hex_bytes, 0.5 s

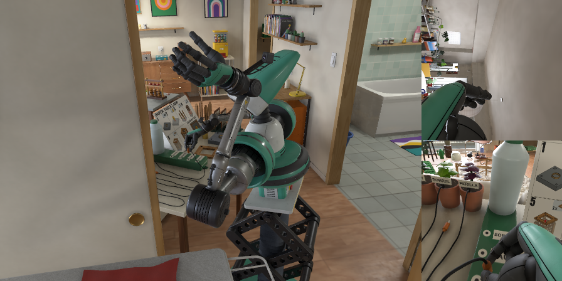R -144 783 1579, -27 86 -43, -84 1 55, 1, tips 15 36 123, 16 60 125, 7 45 62, -10 43 56, -22 42 51. L -54 90 726, -71 -71 5, 17 -11 98, 96, tips 15 12 123, 21 -106 124, 4 -106 125, -13 -107 122, -28 -104 102. Base. Camera 891, -1 42 91, 100 3 0

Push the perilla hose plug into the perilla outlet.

7677B586484E995984FFF800800800800800800800800800800800800800800800800800800800800800000800800800800800800800800800800800800800800800800800800
